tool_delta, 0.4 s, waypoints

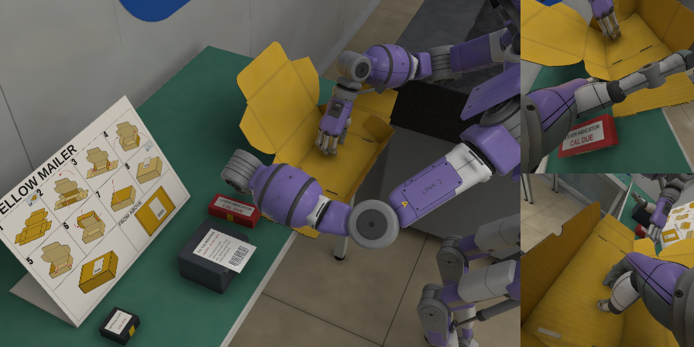R 201 1000 1159, 8 99 13, -57 15 -81, 31, tips 15 24 124, 21 68 125, 4 71 125, -12 70 121. L -12 1006 925, -3 99 -12, -21 -12 -97, 96, tips 122 -1 31, 26 -143 97, 5 -154 102, -18 -145 98. Base. Camera 1821, 0 69 72, 100 1 0

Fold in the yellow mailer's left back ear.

R500499513503501501513t500500500i499521501m500504502r499500500 L561497484497500501500t500500500i503499499m500501500r500500500 B500500500
